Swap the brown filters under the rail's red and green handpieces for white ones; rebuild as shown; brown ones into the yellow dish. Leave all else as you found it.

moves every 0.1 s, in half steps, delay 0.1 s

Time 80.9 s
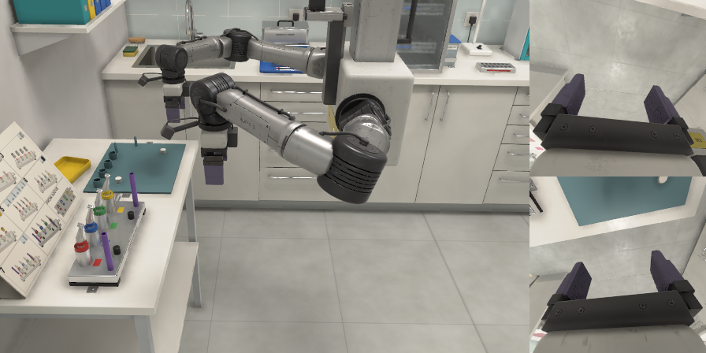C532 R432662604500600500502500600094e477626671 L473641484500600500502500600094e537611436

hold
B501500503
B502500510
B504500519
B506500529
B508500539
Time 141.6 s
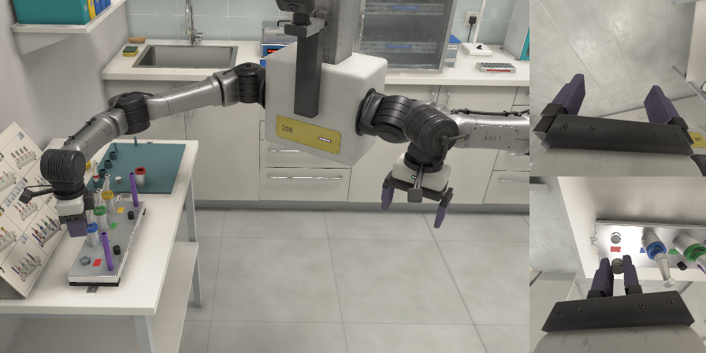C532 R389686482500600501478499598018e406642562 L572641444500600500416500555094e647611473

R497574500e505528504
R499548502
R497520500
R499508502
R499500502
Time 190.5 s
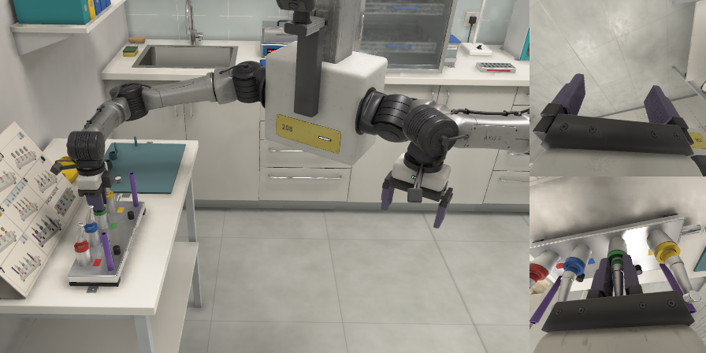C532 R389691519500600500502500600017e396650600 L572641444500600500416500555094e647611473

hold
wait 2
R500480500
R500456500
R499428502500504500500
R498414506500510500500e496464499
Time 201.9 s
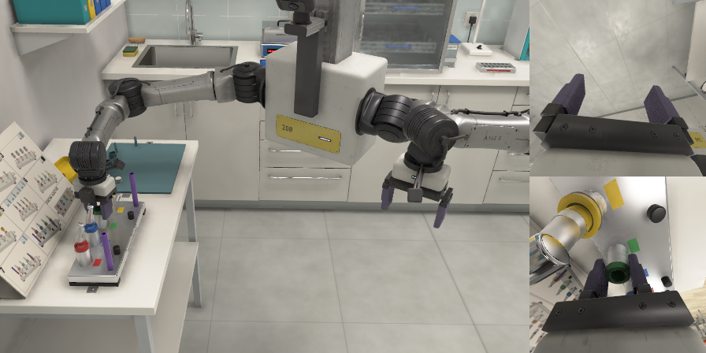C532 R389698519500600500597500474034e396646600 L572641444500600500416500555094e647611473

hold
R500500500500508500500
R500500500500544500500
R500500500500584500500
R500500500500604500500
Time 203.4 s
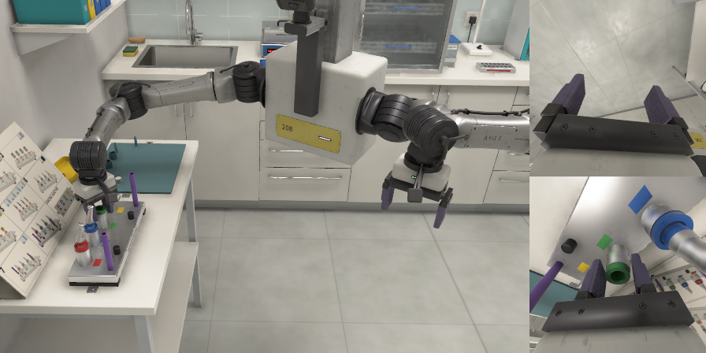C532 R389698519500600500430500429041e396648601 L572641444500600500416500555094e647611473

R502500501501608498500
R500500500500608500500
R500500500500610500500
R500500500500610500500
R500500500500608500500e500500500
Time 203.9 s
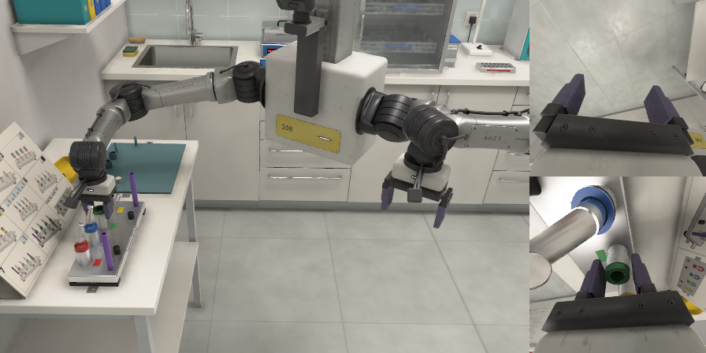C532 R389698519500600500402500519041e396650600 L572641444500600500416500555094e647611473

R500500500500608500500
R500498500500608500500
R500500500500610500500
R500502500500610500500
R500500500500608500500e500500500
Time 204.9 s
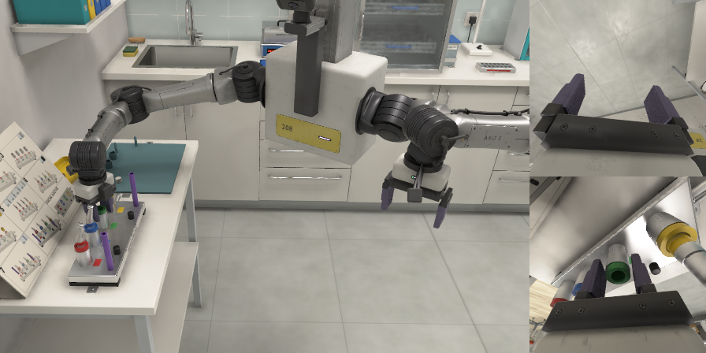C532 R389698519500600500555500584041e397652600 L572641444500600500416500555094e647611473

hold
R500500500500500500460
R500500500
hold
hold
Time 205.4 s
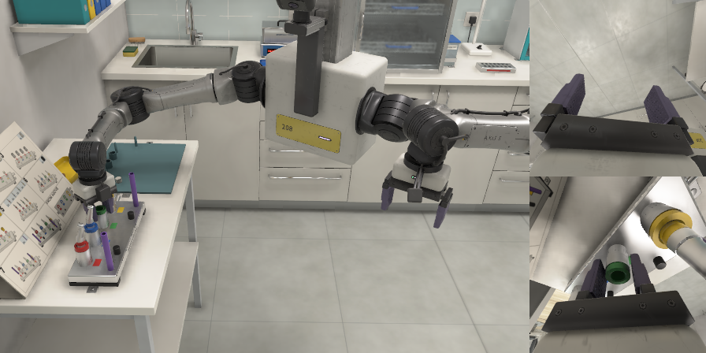C532 R389698519500600500564500577035e397652600 L572641444500600500416500555094e647611473

hold
hold
R500500500500456500500
R500500500500412500500e497488500
R500500500500392500500
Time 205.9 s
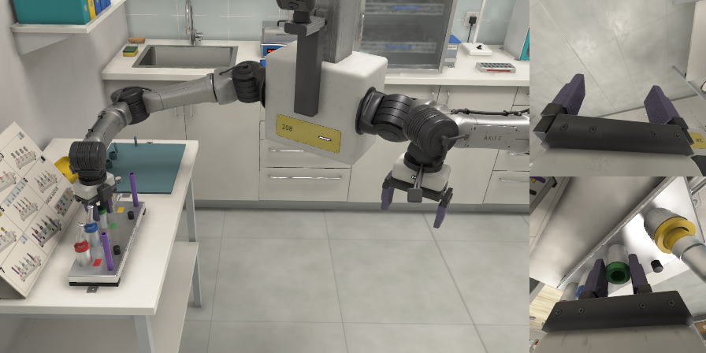C532 R389698519500600500547500588034e397652600 L572641444500600500416500555094e647611473

R500500500500390500500
R500500500498390499500
R500500500498392499500
R500500500500392500500
R500500500500390500500e499490502
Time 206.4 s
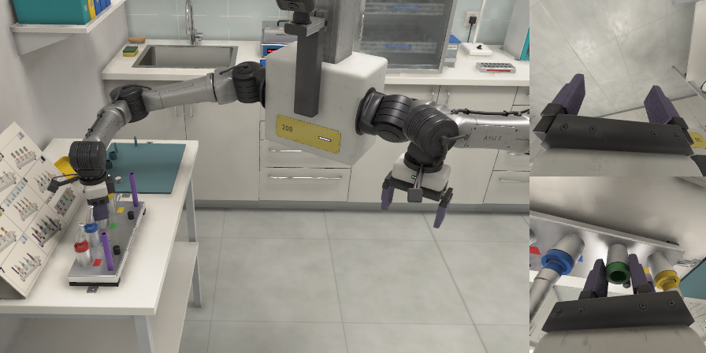C532 R389698519500600500452500588034e397651600 L572641444500600500416500555094e647611473

R500500500498390499500
R500500500498392499500
R501500498500392500500
R501498498500390500500
R501498498498390499500e499492502
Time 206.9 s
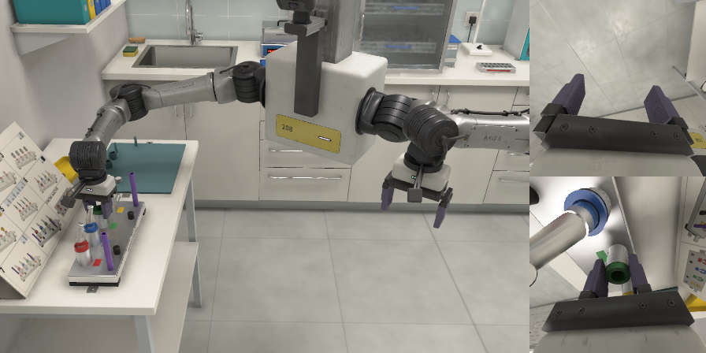C532 R389698519500600500400500509034e396649600 L572641444500600500416500555094e647611473

R500500500498390499500
R500500500500392500500
R501500498500392500500
R501500498500390500500
R501500498500390500500e498488499
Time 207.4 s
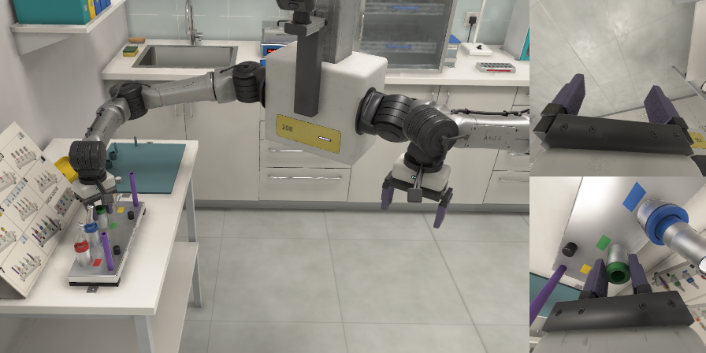C532 R389697519500600500438500422034e396648601 L572641444500600500416500555094e647611473

R501500498500390500500
R500500500500390500500
R500500500500390500500
R500500500500392500500
R501500498500392500500
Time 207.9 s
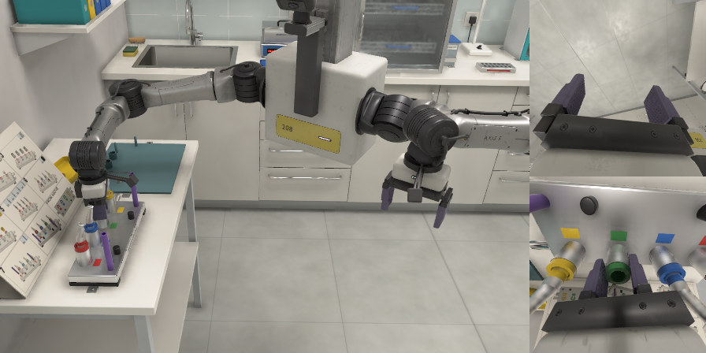C532 R389697519500600500532500405034e396647600 L572641444500600500416500555094e647611473

R501500498500392500500
R500500500500390500500e499490502
R500500500500398500510
R500500500500434500507
R500500500500474500500
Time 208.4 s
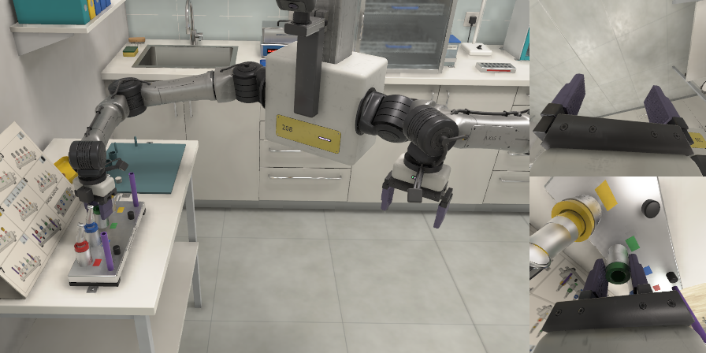C532 R389697519500600500595500469034e396646600 L572641444500600500416500555094e647611473

hold
R500500500500508500500
R500500500500544500500
R500500500500584500500
R500500500500606500500
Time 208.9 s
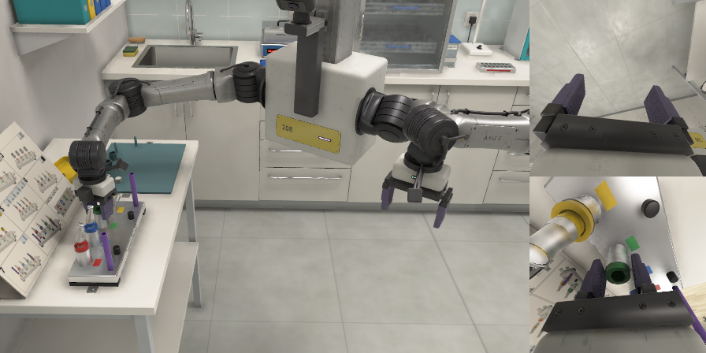C532 R389697519500600500589500455041e396646600 L572641444500600500416500555094e647611473

R500500500500610500500
R500500500500608500500e500498500
R500500500500608500500
R500498500500608500500
R502500501500610500500
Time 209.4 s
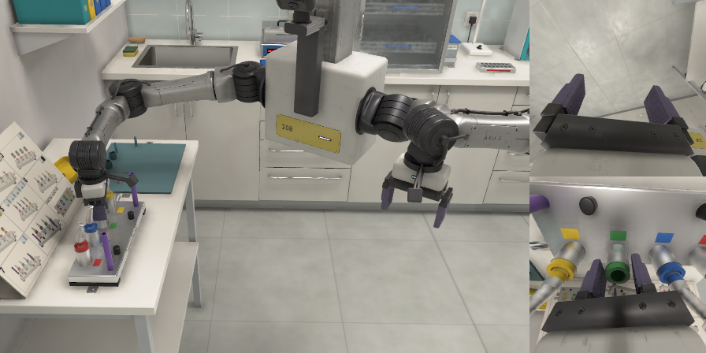C532 R389697519500600500512500401041e396647600 L572641444500600500416500555094e647611473

R500500500500610500500
R500500500500610500500e500500497
R501500498500608500500
R500500500500608500500
R500500500501608498500
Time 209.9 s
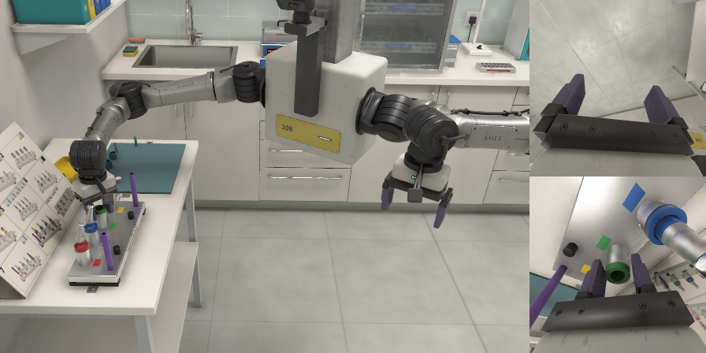C532 R389697519500600500424500436041e396648601 L572641444500600500416500555094e647611473

R500500500500610500500
R500500500500610500500e500500500
R500500500500610500500
R500500500500608500500
R500502500501608498500
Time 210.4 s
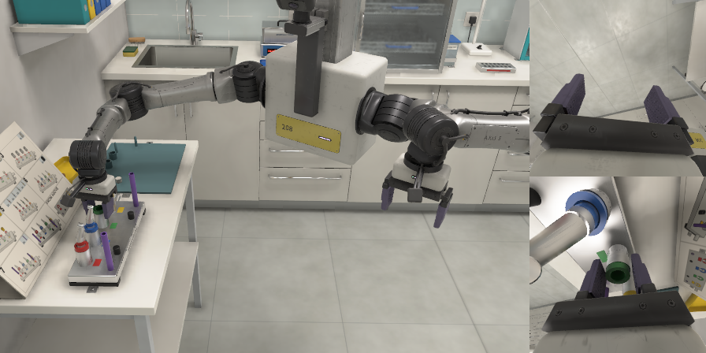C532 R389697519500600500404500529041e396649600 L572641444500600500416500555094e647611473

R500500500500610500500e500500500
R500500500500610500500
R499498502500608500500
R500500500500608500500
R500500500500608500500
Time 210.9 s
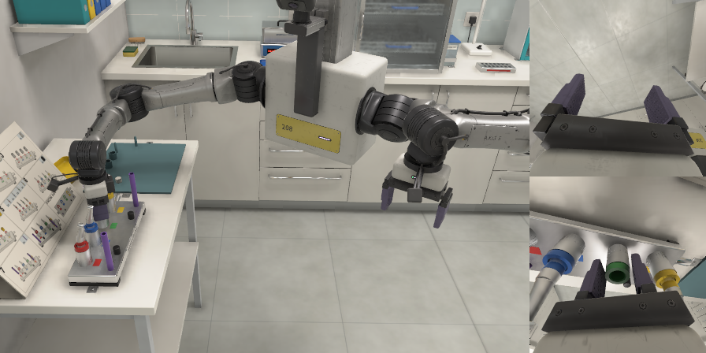C532 R389697519500600500471500596041e397650600 L572641444500600500416500555094e647611473

R500500500500610500500e500502500
R500500500500610500500
R500500500500602500500
R500500500500564500500
R500500500500526500500
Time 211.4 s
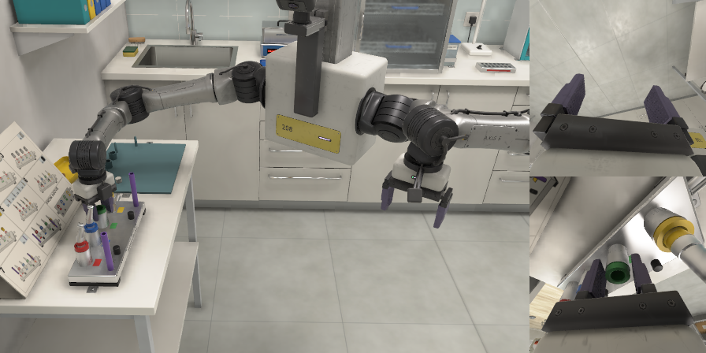C532 R389697519500600500560500580041e397652600 L572641444500600500416500555094e647611473

hold
R500500500500500500460
hold
hold
hold
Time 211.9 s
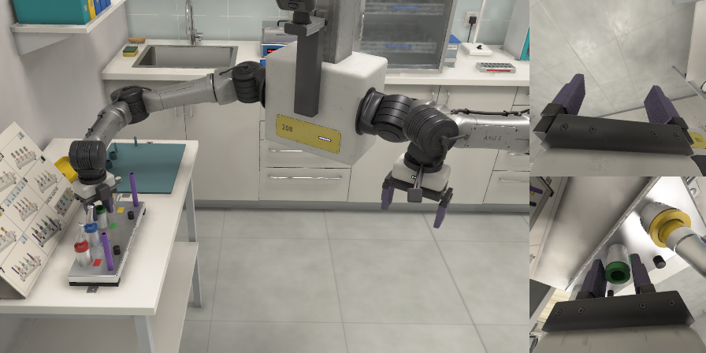C532 R389697519500600500564500577035e397652600 L572641444500600500416500555094e647611473

hold
hold
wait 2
R500500500500456500500
R500500500500412500500e499490502
R500500500500392500500
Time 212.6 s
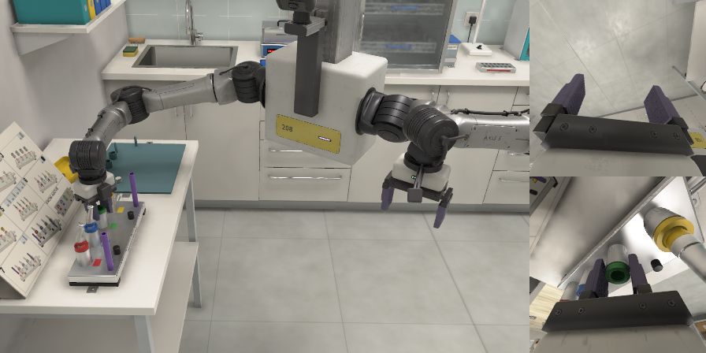C532 R389697519500600500547500588034e397652600 L572641444500600500416500555094e647611473

R500500500500390500500
R500500500500390500500
R500500500500392500500
R500500500500392500500
R500500500500390500500e498492499
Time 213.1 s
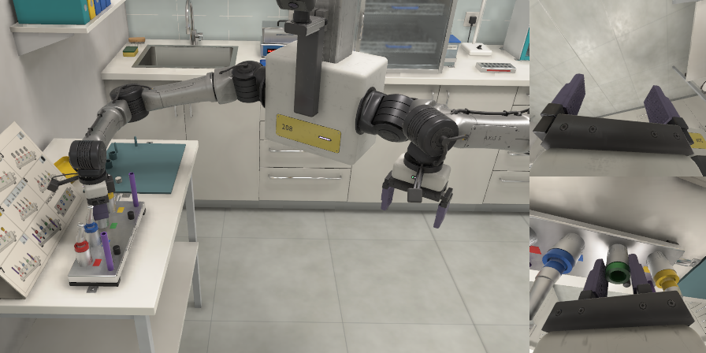C532 R389697519500600500452500588034e397651600 L572641444500600500416500555094e647611473

R500500500500390500500
R500500500500390500500
R501500498500392500500
R501500498500392500500e498492499
R501500498500390500500
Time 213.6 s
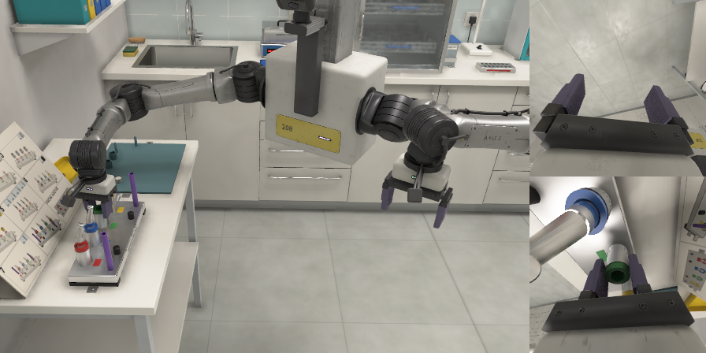C532 R389697519500600500400500509034e396650600 L572641444500600500416500555094e647611473

R501500498500390500500
R501500498500392500500
R501500498500390500500
R501500498500390500500e498490499
R501500498500390500500
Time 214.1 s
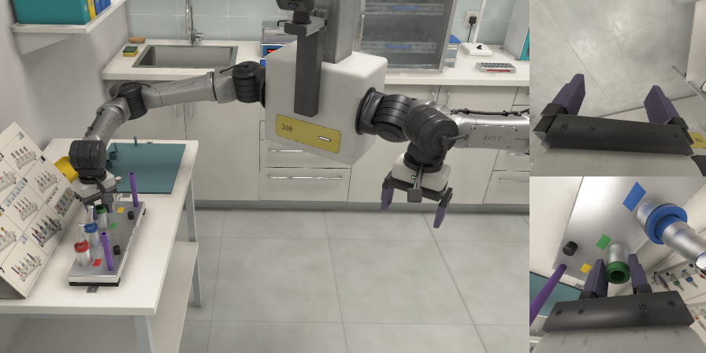C532 R389697519500600500438500421034e396648600 L572641444500600500416500555094e647611473

R501500498500392500500
R501500498500392500500
R501500498500390500500
R501500498500390500500
R501500498500390500500e500494497
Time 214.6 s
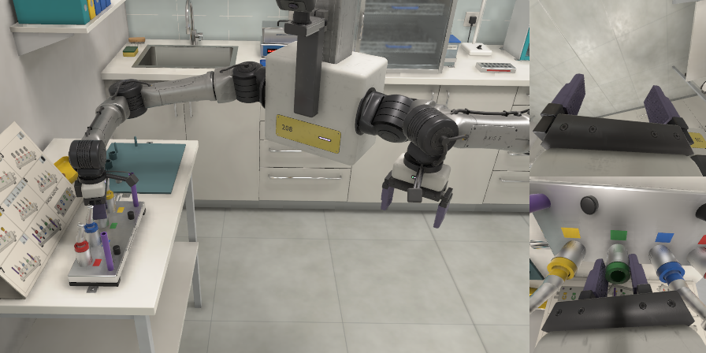C532 R389697519500600500532500405034e396647600 L572641444500600500416500555094e647611473

R500500500500392500500
R500500500500392500500
R500500500500398500510
R500500500500434500507
R500500500500474500500
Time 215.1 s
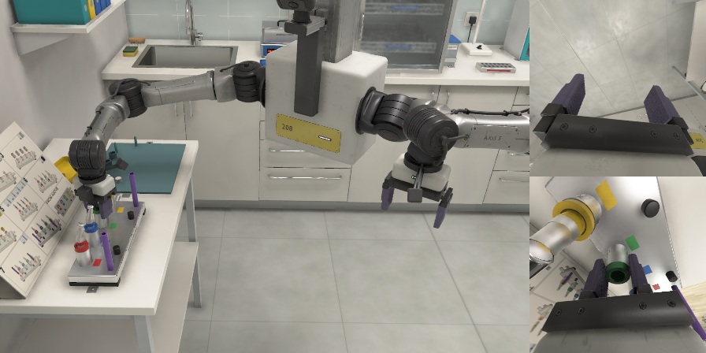C532 R389697519500600500595500469034e396647600 L572641444500600500416500555094e647611473

hold
hold
hold
R500500500500508500500
R500500500500544500500e498492499
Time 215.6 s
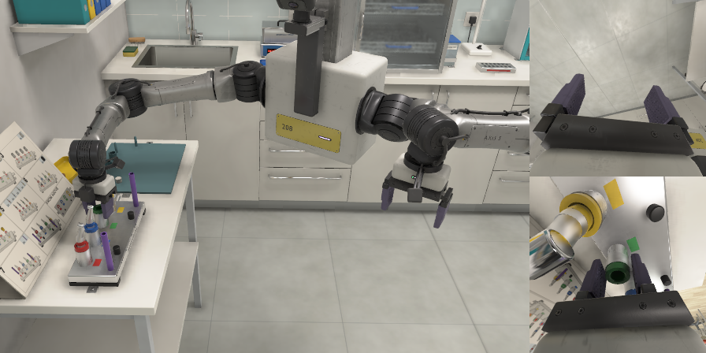C532 R389697519500600500596500473041e396647600 L572641444500600500416500555094e647611473

R500500500500584500500
R500500500500604500500
R502500501500608500500
R502500501500610500500
R500500500501610498500
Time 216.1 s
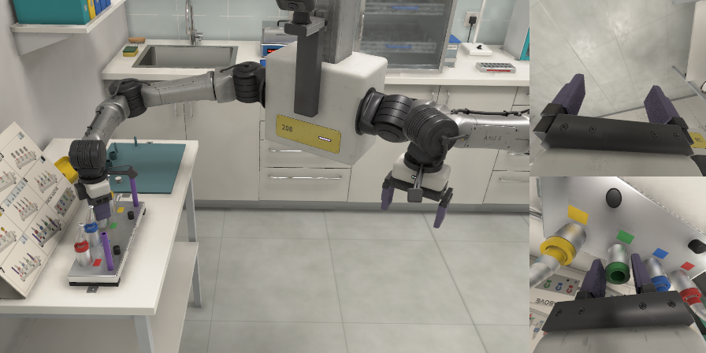C532 R389697519500600500549500413041e396647601 L572641444500600500416500555094e647611473

R498500499501610498500e500498497
R501500498500608500500
R500500500500608500500
R500500500500610500500
R500500500500610500500
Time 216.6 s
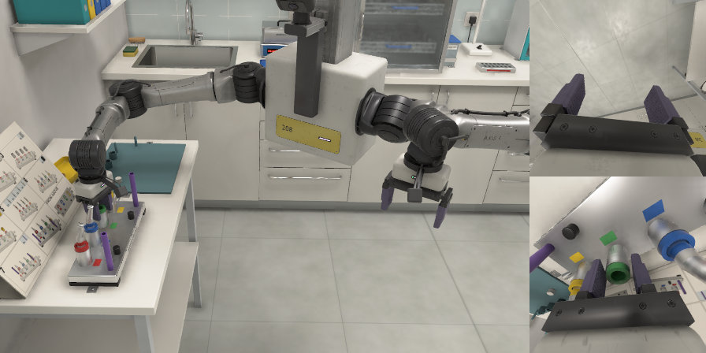C532 R389697519500600500454500411041e396647601 L572641444500600500416500555094e647611473

R500500500500608500500
R500500500500608500500e500498500
R500500500501610498500
R500500500501610498500
R500500500500608500500
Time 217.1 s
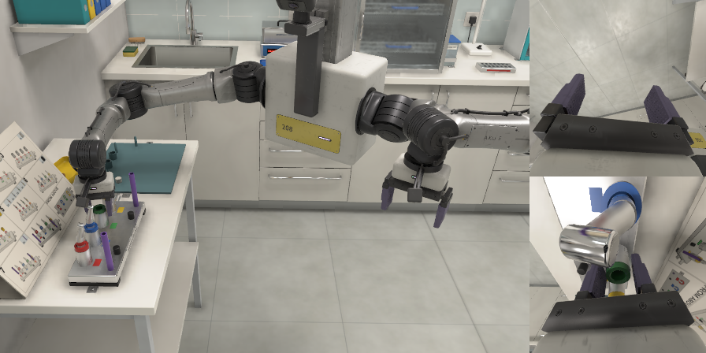C532 R389697519501600500401501490041e396648601 L572641444500600500416500555094e647611473

R500500500502608501500
R500500500500610500500
R500500500500610500500e500500500
R499500502500610500500
R500500500500610500500
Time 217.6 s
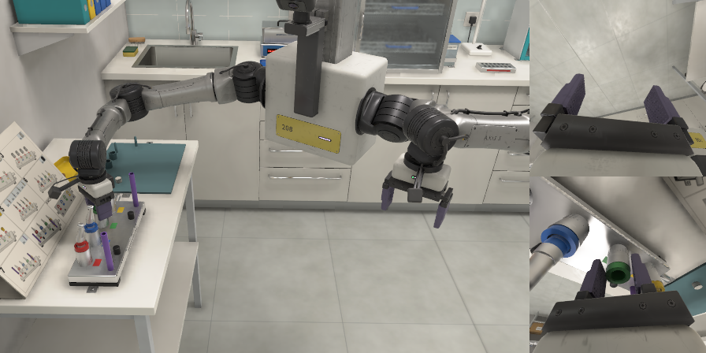C532 R389697519500600500437500577041e396650600 L572641444500600500416500555094e647611473

R500500500500608500500
R500500500500608500500
R500500500500608500500e500500500
R500500500500610500500
R500500500500602500500
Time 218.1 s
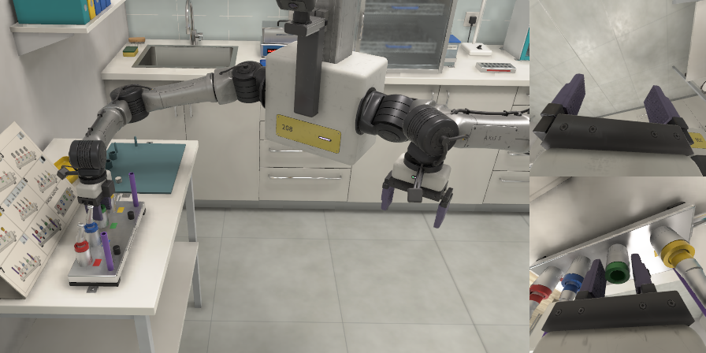C532 R389697519500600500529500596041e397651600 L572641444500600500416500555094e647611473

R500502500500564500500
R500500500500526500500
hold
R500500500500500500460
hold
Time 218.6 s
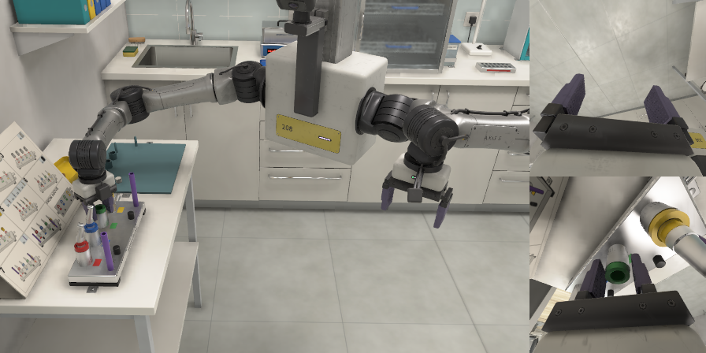C532 R389697519500600500564500577041e397652600 L572641444500600500416500555094e647611473

hold
hold
hold
hold
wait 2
R500500500500458500500
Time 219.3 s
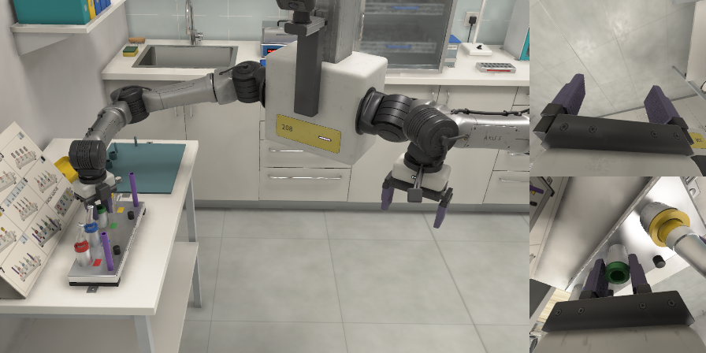C532 R389697519500600500564500577033e397652600 L572641444500600500416500555094e647611473

R500498500500416500500
R500498500500398500500e498492499
R500498500500398500500
R500498500500396500500
R500498500500396500500
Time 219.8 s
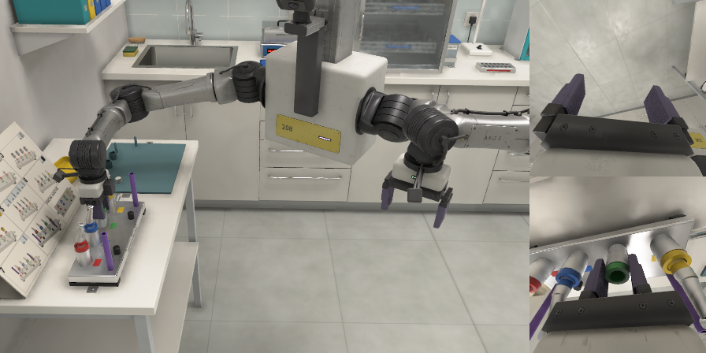C532 R389697519500600500494500600033e397651600 L572641444500600500416500555094e647611473

R500498500500396500500e498492499
R500496500500396500500
R500496500500396500500
R500496500500396500500
R501496498500396500500e498490499
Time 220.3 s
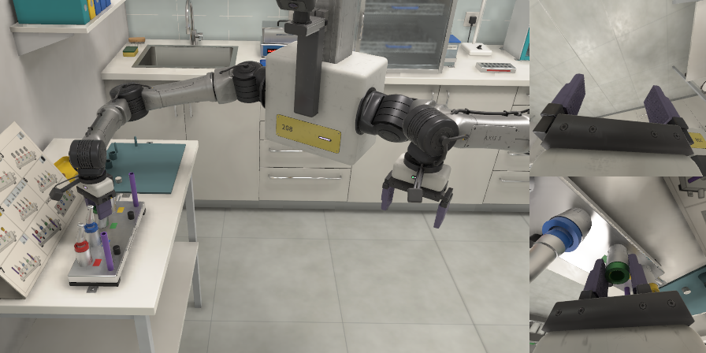C532 R389697519500600500416500554033e396650601 L572641444500600500416500555094e647611473

R501496498500398500500
R501496498500396500500
R501494498500396500500
R501494498500398500500
R501494498500396500500e498490499
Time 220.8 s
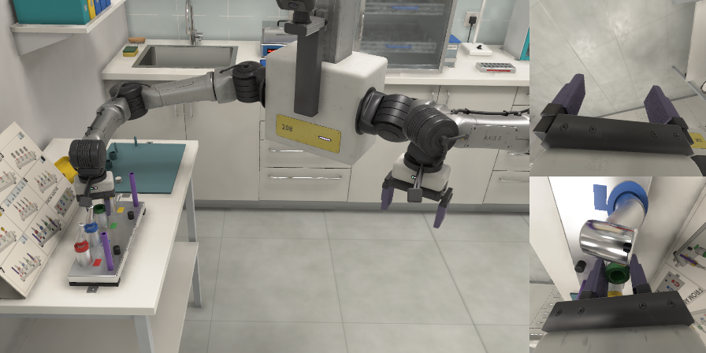C532 R389697519500600500407500464033e396649601 L572641444500600500416500555094e647611473

R501494498500396500500
R501494498500404500500
R500496500500438500500
hold
hold
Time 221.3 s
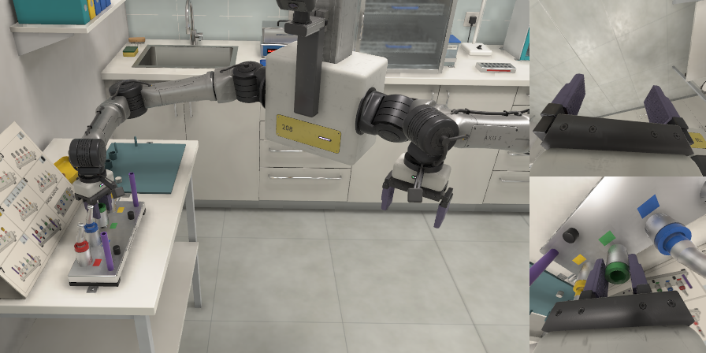C532 R389696519500600500455500410033e396647600 L572641444500600500416500555094e647611473

hold
R500478500500504500500
R500452500500510500500
R500420500500520500500
R500402503500530500500
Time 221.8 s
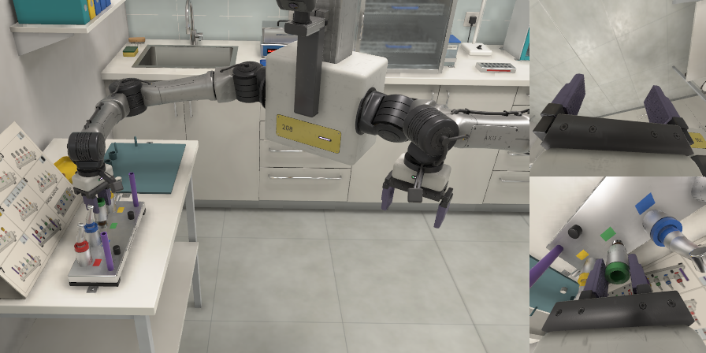C532 R389690519500600500451500413033e396646601 L572641444500600500416500555094e647611473

R503394515500534500500e497458507
R508400532501534498500e497458523
R515416558501534498500e498466547
R520438580500536500500e500476572
R524462597500536500500
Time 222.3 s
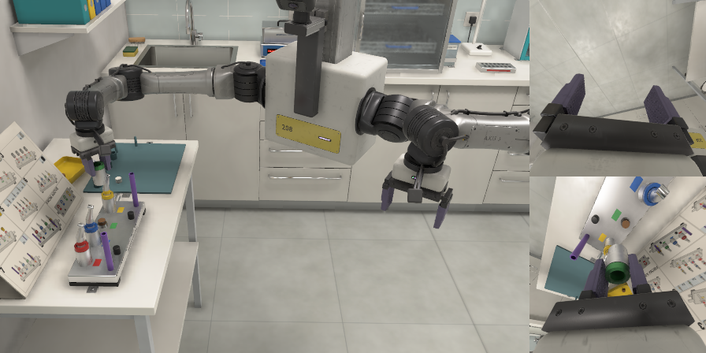C532 R391665528500600500427500432033e395637606 L572641444500600500416500555094e647611473

R528482602501534498500
R530496606501534498500
R528500608501536498500
R528502608501536498500
R528504608501534498500
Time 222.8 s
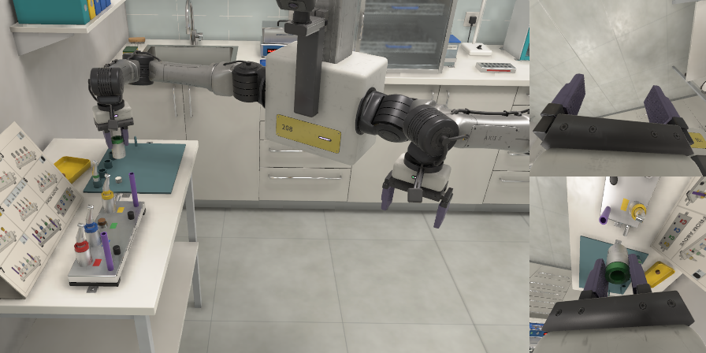C532 R398661555500600500409500458033e399634632 L572641444500600500416500555094e647611473

R528516605500534500500
R526534598500536500500
R523560583501536498500
R516582562501534498500
R509598536500534500500
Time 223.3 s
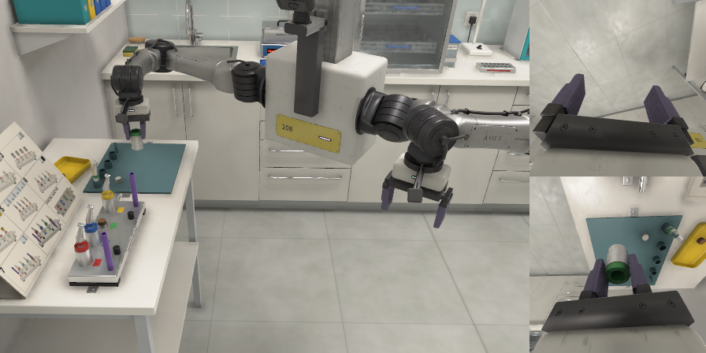C532 R405671580500600500401500489033e411632659 L572641444500600500416500555094e647611473

R505604517500534500500e510504516
R502606504500534500500e497510497
R500600500500532500500
R500582500500524500500
R500560500500516500500
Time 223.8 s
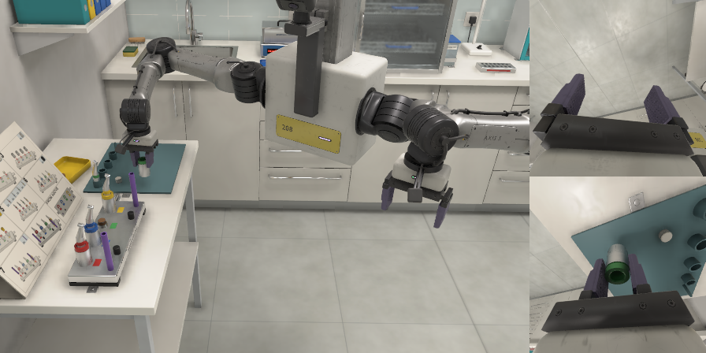C532 R406698583500600500402500519033e414633662 L572641444500600500416500555094e647611473

R500536500
R500520500
R500508500
hold
hold
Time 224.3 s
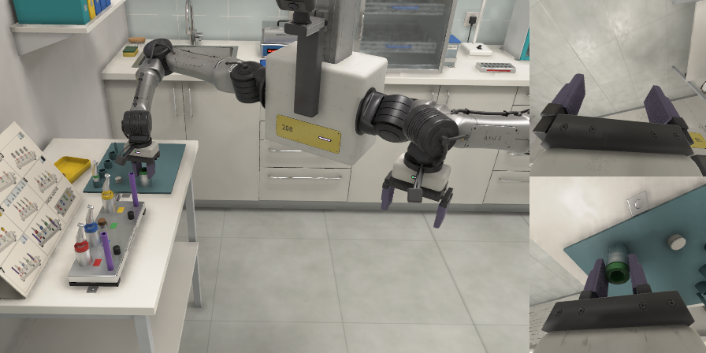C532 R406705583500600500403500523033e412634660 L572641444500600500416500555094e647611473

R500500500500500500517
hold
hold
hold
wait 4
R500478500500502500500
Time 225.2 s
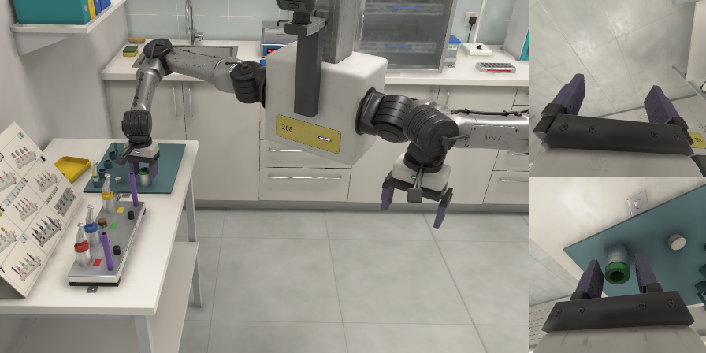C532 R406705583500600500403500523050e412634660 L572641444500600500416500555094e647611473

R498452499500506500500
R497430497500518500500
R498418496500530500485
R495414483500536500500
R491418470500538500500
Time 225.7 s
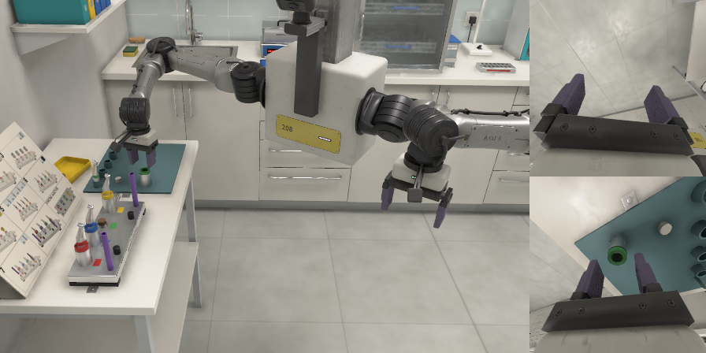C532 R405692582500600500406500535050e414632663 L572641444500600500416500555094e647611473

R486428450500538500500
R483440435500538500500
R481458422500538500500
R478472416500540500500
R477484414500540500500e458508412
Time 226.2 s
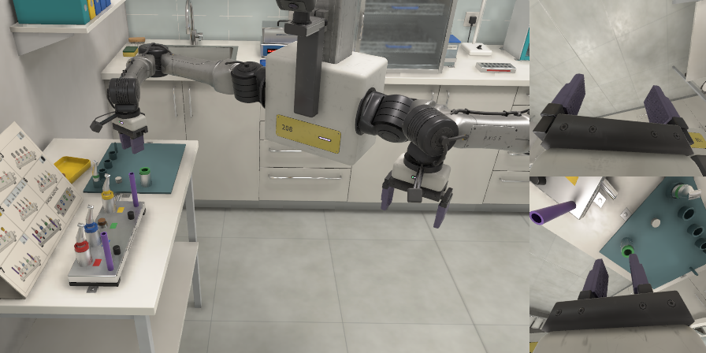C532 R402675569500600500424500565035e406634651 L572641444500600500416500555094e647611473

R475490413500538500500e463504413
R477492411500538500500e468502412
R477492411500538500500
R478490413499538502500
R478496413499538502500
